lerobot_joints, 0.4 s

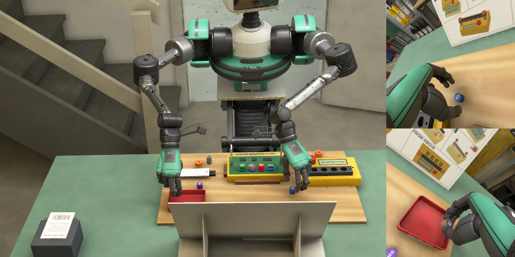R joints 99 40 -97 66 74 -51 33, 708 -256 71, 2 1 -100, 100 0 2, 12, tips 15 31 124, 24 58 125, 6 58 126, -10 43 56, -22 42 51. L joints 108 20 -113 74 66 -72 92, 658 114 56, 0 0 -100, -86 -51 0, 48, tips 15 -15 125, 24 -78 125, 6 -78 125, -10 -41 66, -21 -39 59. Torso joints 233. Base. Camera 2077 -64 1151, -85 -8 -53, -6 100 -6
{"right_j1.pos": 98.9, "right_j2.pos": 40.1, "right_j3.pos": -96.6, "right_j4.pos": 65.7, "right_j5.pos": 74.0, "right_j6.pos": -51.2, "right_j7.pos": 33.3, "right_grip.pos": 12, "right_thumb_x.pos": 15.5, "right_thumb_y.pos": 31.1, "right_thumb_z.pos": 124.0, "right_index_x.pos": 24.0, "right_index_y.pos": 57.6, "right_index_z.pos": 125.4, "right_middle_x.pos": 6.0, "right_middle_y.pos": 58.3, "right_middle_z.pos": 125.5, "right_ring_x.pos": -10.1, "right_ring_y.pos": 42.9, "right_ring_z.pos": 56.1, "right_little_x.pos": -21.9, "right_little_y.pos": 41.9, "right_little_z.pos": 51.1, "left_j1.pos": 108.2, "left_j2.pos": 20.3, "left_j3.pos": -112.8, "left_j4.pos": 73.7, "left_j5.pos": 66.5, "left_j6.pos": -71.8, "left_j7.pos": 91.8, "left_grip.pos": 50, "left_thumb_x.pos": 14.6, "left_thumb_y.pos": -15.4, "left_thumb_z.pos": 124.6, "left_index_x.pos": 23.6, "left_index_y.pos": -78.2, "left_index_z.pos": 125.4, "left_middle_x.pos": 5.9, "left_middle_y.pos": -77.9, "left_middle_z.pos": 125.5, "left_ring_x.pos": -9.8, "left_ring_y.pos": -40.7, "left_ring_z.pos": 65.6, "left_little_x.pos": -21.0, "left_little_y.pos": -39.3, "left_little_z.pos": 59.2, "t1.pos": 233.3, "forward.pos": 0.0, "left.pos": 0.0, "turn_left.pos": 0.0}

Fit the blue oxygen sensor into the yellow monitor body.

{"right_j1.pos": 98.4, "right_j2.pos": 39.7, "right_j3.pos": -96.8, "right_j4.pos": 65.7, "right_j5.pos": 73.3, "right_j6.pos": -50.8, "right_j7.pos": 34.2, "right_grip.pos": 0, "right_thumb_x.pos": 16.6, "right_thumb_y.pos": 45.5, "right_thumb_z.pos": 120.0, "right_index_x.pos": 22.4, "right_index_y.pos": 50.1, "right_index_z.pos": 122.6, "right_middle_x.pos": 6.0, "right_middle_y.pos": 51.1, "right_middle_z.pos": 122.3, "right_ring_x.pos": -10.6, "right_ring_y.pos": 42.5, "right_ring_z.pos": 55.6, "right_little_x.pos": -21.3, "right_little_y.pos": 41.1, "right_little_z.pos": 51.3, "left_j1.pos": 107.6, "left_j2.pos": 20.3, "left_j3.pos": -113.0, "left_j4.pos": 73.8, "left_j5.pos": 65.9, "left_j6.pos": -71.4, "left_j7.pos": 92.4, "left_grip.pos": 42, "left_thumb_x.pos": 14.7, "left_thumb_y.pos": -20.4, "left_thumb_z.pos": 124.6, "left_index_x.pos": 23.6, "left_index_y.pos": -73.2, "left_index_z.pos": 125.4, "left_middle_x.pos": 5.9, "left_middle_y.pos": -72.9, "left_middle_z.pos": 125.5, "left_ring_x.pos": -9.8, "left_ring_y.pos": -40.6, "left_ring_z.pos": 65.6, "left_little_x.pos": -21.4, "left_little_y.pos": -39.3, "left_little_z.pos": 58.6, "t1.pos": 233.3, "forward.pos": 0.1, "left.pos": 0.0, "turn_left.pos": 0.0}
